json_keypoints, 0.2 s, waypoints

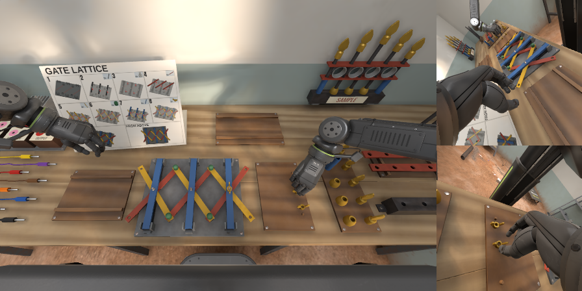R 346 -258 49, 0 0 -100, -81 59 0, 13, tips 13 21 105, 13 57 105, 6 36 63, -8 34 55, -18 33 50. L 414 362 150, 0 1 -100, 0 100 1, 20, tips 13 -23 104, 20 -56 105, 6 -56 105, -8 -34 56, -18 -33 50. Base. Head 0 55. Camera 125 1 595, 57 0 -82, 0 -100 0
{"right": {"points": [346.2, -258.9, 168.6, 359.6, -268.0, 48.6, 333.3, -248.9, 48.6], "thumb": [12.9, 21.4, 104.6], "index": [12.7, 56.7, 105.4], "middle": [5.7, 36.3, 62.8], "ring": [-8.3, 34.0, 55.4], "little": [-17.9, 33.1, 50.1]}, "left": {"points": [413.9, 361.1, 270.2, 413.7, 381.9, 150.3, 413.9, 341.6, 150.1], "thumb": [12.7, -23.1, 104.1], "index": [19.9, -55.8, 105.4], "middle": [5.7, -56.4, 105.3], "ring": [-8.4, -33.9, 55.8], "little": [-17.6, -33.2, 49.7]}, "base": [0.0, 0.0, 0.000], "head": [0.000, 0.959]}

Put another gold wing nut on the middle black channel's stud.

{"right": {"points": [347.1, -258.4, 162.2, 360.5, -267.7, 42.2, 334.2, -248.5, 42.2], "thumb": [12.9, 21.5, 104.6], "index": [12.5, 57.0, 105.4], "middle": [5.6, 36.2, 62.7], "ring": [-8.3, 33.9, 55.7], "little": [-17.7, 33.2, 50.1]}, "left": {"points": [413.7, 360.9, 270.3, 413.5, 381.8, 150.5, 413.7, 341.4, 150.2], "middle": [5.7, -56.5, 105.3], "little": [-17.3, -33.2, 49.8]}, "base": [0.1, 0.1, 0.001]}
